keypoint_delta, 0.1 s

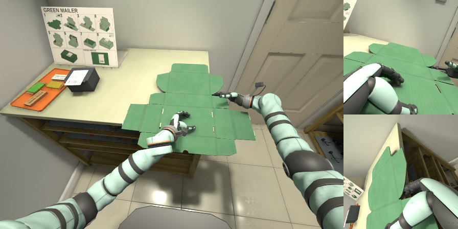R 205 473 479, -99 -11 2, -5 61 79, 81, tips 13 -10 103, 17 90 104, 3 91 105. L 68 493 346, 81 51 30, 33 3 -94, 50, tips 13 -8 104, 18 -70 106, 7 -71 105. Base. Head 7 43. Camera 1329, -2 79 61, 100 2 0

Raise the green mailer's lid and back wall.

R493473505510501472492489479t500500500i501499500m500499500 L501507503498502501501505492t500500500i500500500m493502501 B500500500
